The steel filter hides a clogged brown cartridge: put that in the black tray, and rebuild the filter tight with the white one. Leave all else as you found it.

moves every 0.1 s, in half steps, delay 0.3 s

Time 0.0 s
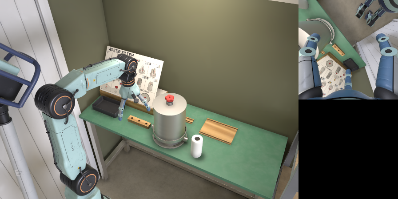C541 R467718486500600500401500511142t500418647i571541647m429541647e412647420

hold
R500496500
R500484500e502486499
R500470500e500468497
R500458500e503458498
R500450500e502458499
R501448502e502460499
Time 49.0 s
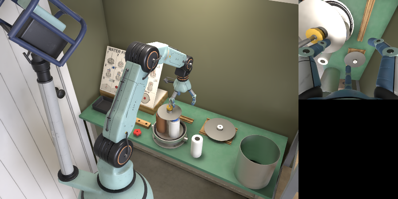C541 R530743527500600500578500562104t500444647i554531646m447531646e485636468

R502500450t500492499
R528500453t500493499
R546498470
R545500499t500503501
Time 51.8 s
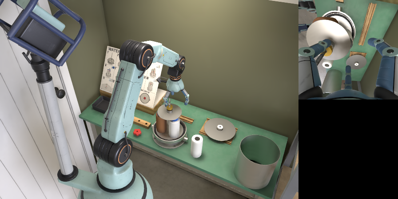C541 R522743525500600500579500561105t500442647i554531646m447531646e480633465

R538500523t500505501
R518500541t500506501
R498500550t500509501
R470500555t500509501
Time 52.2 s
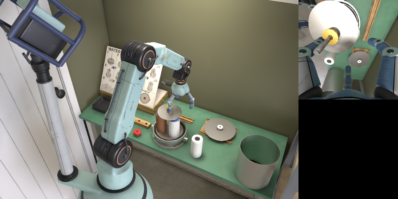C541 R528743518500600500579500561111t500433646i554531646m447531646e483633463

R450502545
R443502500t500499500
R443504453t500497500
R447516423
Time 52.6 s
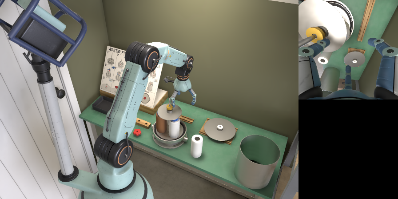C541 R530743527499600500578501563106t500442647i554531646m447531646e485636468

R455526416
R475520446
R494508479
hold
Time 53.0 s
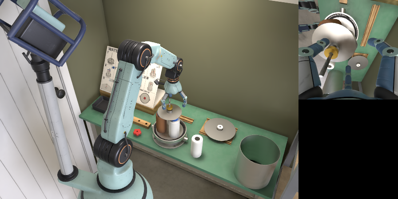C541 R519744523500600500579500562107t500440647i554531646m447531646e478631463

hold
Rt500506499i494497500m506497500
Rt500512499i489494500m511494500
Rt500511500i489494500m511494500
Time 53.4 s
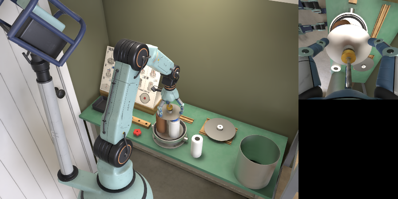C541 R514747513500600500579500561107t500439647i554531646m447531646e476628460

Rt500507500i489494500m511494500
Rt500504500i490494500m510494500
Rt500503500i490494500m510494500
Rt500511500i490494500m510494500
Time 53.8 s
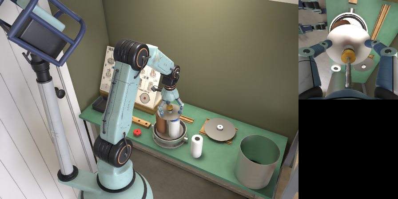C541 R515747513500600500579500561087t500449646i545526646m456526646e476629460

Rt500512500i490494500m510494500
Rt500512500i490494500m510494500
Rt500512500i490494500m510494500
Rt500512500i490494500m510494500
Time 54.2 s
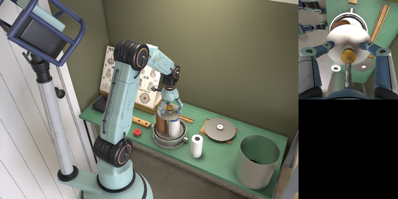C541 R515747513500600500579500561065t500455647i533519647m467519646e476629460

Rt500512500i490494500m510494500
Rt500512500i496497500m504497500
R498500499t500503500i498499499m501499499
Rt500505497i489494494m510494494
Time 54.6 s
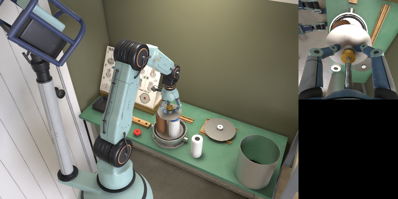C541 R515747513500600500579500561036t500472647i521512647m479512647e476629460

R500500500t500514492i477486486m522487486
Rt500522486i469481477m531482477
Rt500522488i470482479m530483479
R498494499t500521488
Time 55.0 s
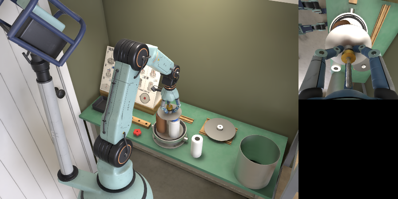C541 R514747513500600500579500561027t500478647i519511647m482511647e476628460

R498478499m528483480
R500456500
R500436500
R500422500
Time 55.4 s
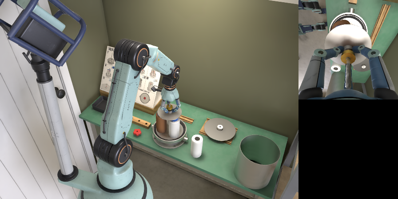C541 R515747513500600500579500561024t500479645i517510646m484510645e476629460

R500418500
R500414500
R508418496
R519430490500502500500
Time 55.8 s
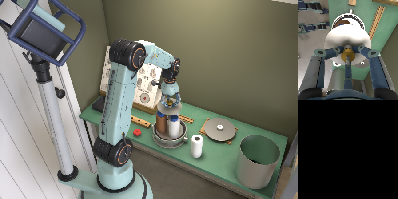C541 R514735513500600500579500561024t500479645i517510646m484509645e473625454

R544446475500506500500
R573458459500512500500
R588474451500520500500
R590492447498526499500
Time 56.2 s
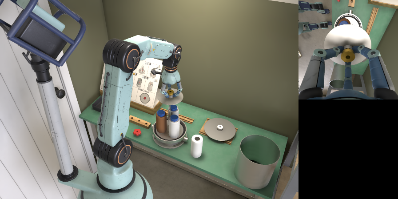C541 R516718512500600500579500561024t500479645i516510646m484509645e469622448

R590506447498530499500
R590520447498536499500
R587532448498540499500
R582542451500542500500
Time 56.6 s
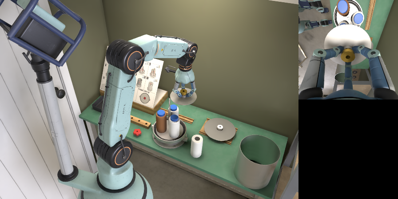C541 R533713502500600500587500550024t500479645i517510646m484509645e473622446

R577554454500546500500
R571564458498548499500
R565574463500550497500
R556582466500550497500
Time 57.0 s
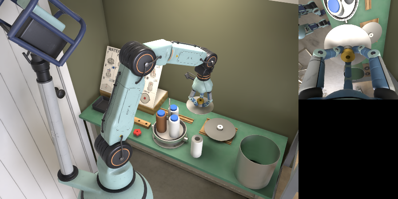C541 R552719490499600500597501523024t500479645i516510646m484509645e484626448

R548586470498548499500
R543592473498546499500
R535596480500544497500
R528598482500542497500
